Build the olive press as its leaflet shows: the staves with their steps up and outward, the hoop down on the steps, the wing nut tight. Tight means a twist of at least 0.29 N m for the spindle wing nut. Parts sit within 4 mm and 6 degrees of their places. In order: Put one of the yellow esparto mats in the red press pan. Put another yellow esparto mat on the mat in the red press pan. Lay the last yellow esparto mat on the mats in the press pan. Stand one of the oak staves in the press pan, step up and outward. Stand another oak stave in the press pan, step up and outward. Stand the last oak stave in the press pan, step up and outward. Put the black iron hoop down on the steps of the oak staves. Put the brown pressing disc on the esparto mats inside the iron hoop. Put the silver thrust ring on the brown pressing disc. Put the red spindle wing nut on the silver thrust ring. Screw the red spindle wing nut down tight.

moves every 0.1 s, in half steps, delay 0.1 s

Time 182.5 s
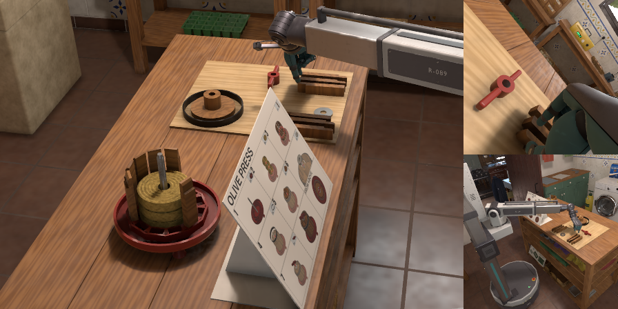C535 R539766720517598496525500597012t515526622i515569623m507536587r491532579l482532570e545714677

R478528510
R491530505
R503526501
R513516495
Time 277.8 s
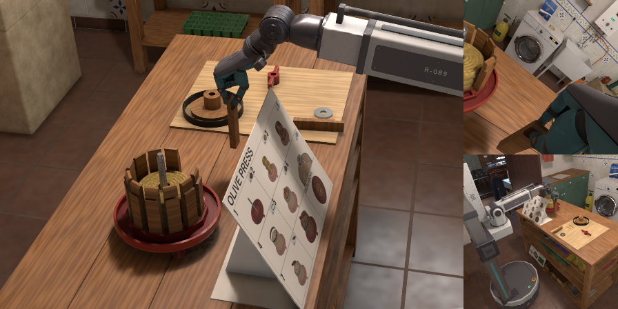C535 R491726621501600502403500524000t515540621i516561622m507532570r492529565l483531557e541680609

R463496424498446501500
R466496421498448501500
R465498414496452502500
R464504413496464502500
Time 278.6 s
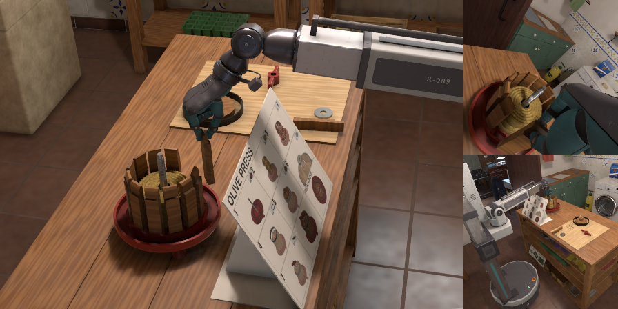C535 R477728589499600502404500472000t515540621i516561622m507532570r492529565l483531557e527682595

R495524487
R498514496
hold
R499500503
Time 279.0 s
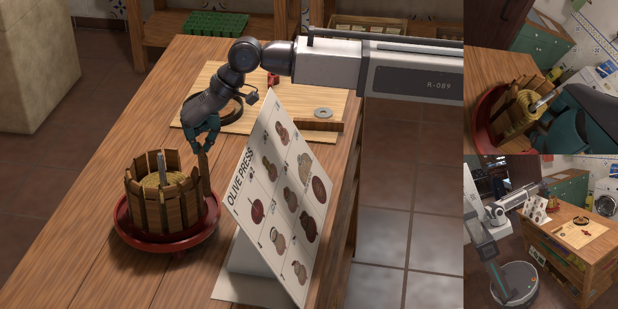C535 R476732586499600502404499472000t516541621i516561622m507532570r492529565l483531557e527684593

hold
hold
hold
R500500504
hold
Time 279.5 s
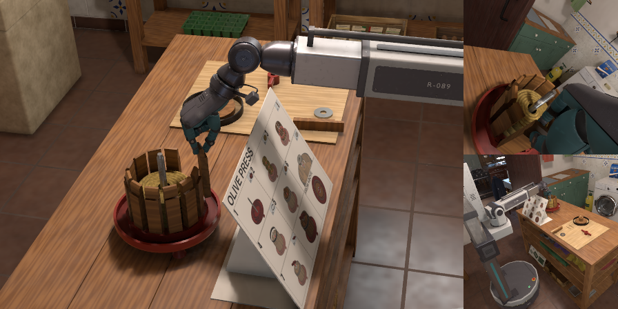C535 R476732586499600502404499472000t516541621i516561622m507532570r492529565l483531557e527685593

hold
hold
R498500501
R494504501
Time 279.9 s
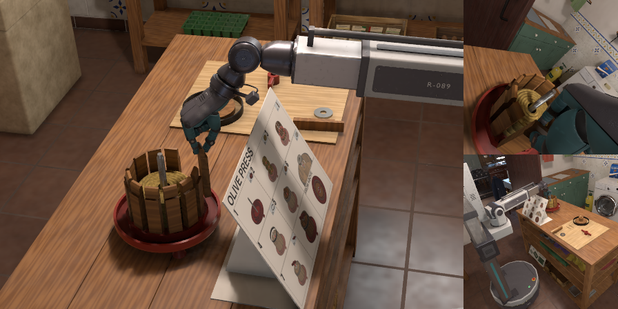C535 R476732586499600502404499472000t516541621i516561622m507532570r492529565l483531557e527685593

R491506500
R489506501498500501500
R491506500
R491506500499502503500
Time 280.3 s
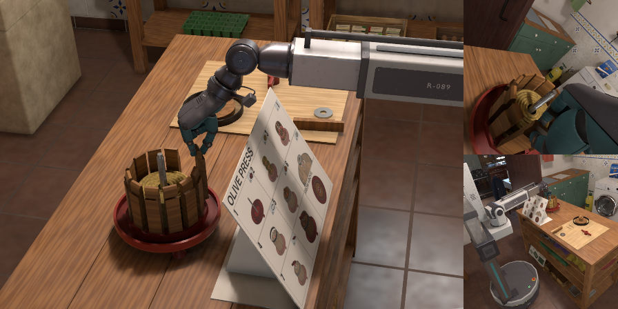C535 R474733586498600501404499472000t516541621i516561622m507532570r492529565l483531557e525686593

R491506500
R492508502
R494510501
R498510501
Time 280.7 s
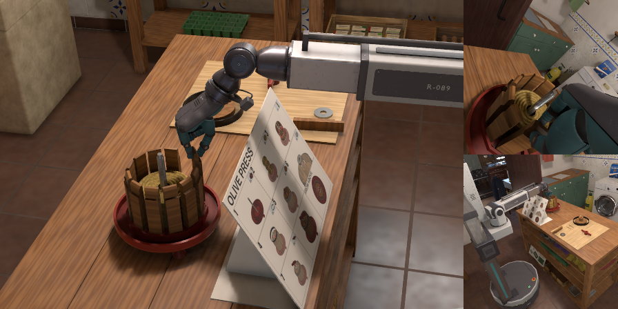C535 R472735585497600501404498473000t516541621i516561622m507532570r492529565l483531557e524687593

R500510500
R501512502
R498512501
R499500503
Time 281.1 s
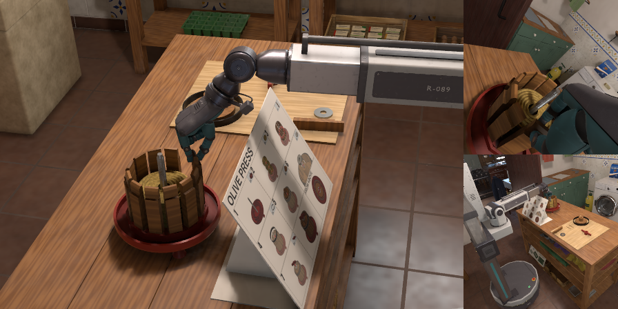C535 R472737585497600501404498473000t516541621i516562622m507532570r492529565l483531557e524689593

hold
R499496503
hold
hold
hold
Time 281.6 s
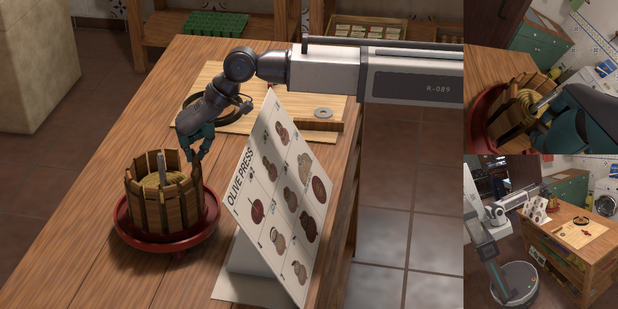C535 R472736585497600501404498473000t516541621i516562622m507532570r492529565l483531557e524689593

R499492503
R500484504
R506484506
R512488505
R515492506
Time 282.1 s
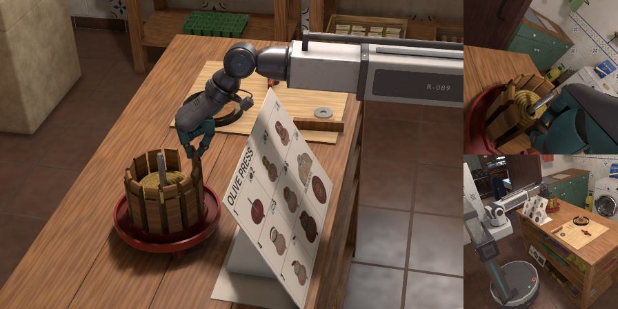C535 R473734586497600501404497473000t516541621i516562622m507532570r492529565l483531557e525686593

R515496506
R510498506
hold
hold
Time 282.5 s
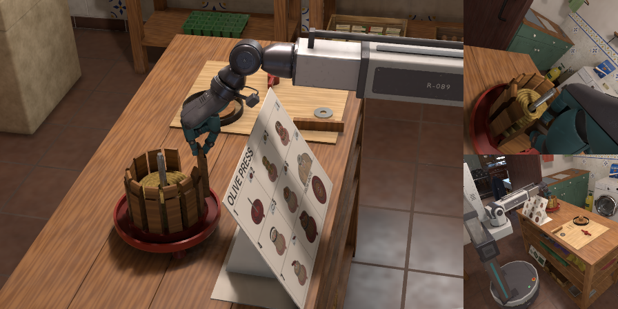C535 R476733586497600501404498473000t516541621i516562622m507532570r492529565l483531557e527686594

hold
R496502502
R493504499
R490506499
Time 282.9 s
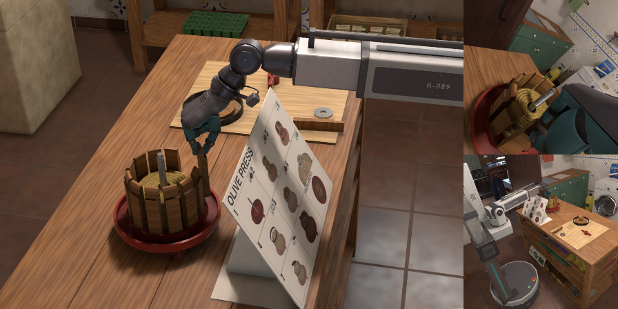C535 R475733586497600501404498473000t516541621i516562622m507532570r492529565l483531557e527686594

R490506499
R493506499
R493506499499500503500
R493506499
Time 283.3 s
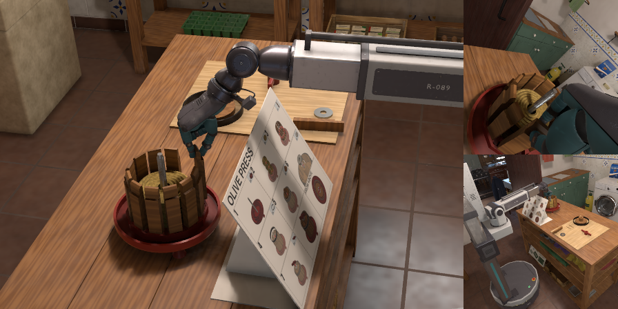C535 R473734586497600501404497473000t516541621i516562622m507532570r492529565l483531557e525687593

R493508499
R494510501
R496510502
R498510501t500509497
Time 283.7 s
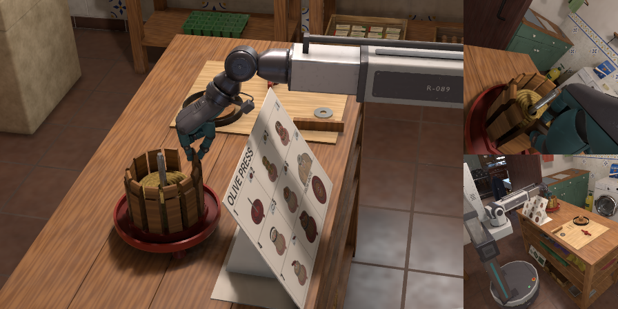C535 R472736585496600501404496473000t516541621i516562622m507532570r492529565l483531557e524689593

R500510500
R500510500
R501510502
R501512502
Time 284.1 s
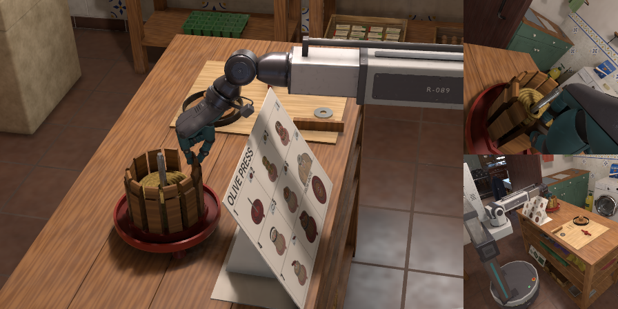C535 R472738585496600501404496473000t516541621i516562622m507532570r492529565l483531557e525691593

R498512501502500499500
R498510501
R500508500
R501508502501500502500
